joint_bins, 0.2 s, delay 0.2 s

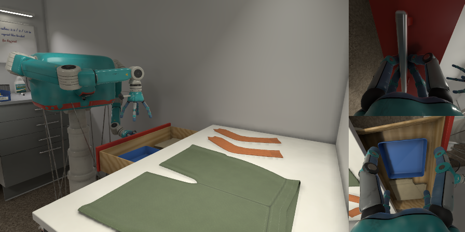R joints 85 0 -63 60 74 -95 -61, 444 99 939, 0 0 -100, -71 71 0, 126, tips 0 -73 123, 72 0 123, 0 72 123, -72 0 123. L joints -37 26 -39 104 -104 -44 -16, 229 277 705, 95 14 -26, 8 73 68, 8, tips 0 12 121, 7 0 121, 0 -9 122, -6 0 120. Torso joints 452. Base. Camera 1304 -584 1177, -65 73 -21, 75 66 2

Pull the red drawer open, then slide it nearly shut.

128 128 128 128 128 128 128 255 128 128 128 128 128 128 128 128 128 128 128 128 128 128 128 128 128 128 128 0 128 118 121 116 128 115 128 140 115 140 128 116 128 128 128 128
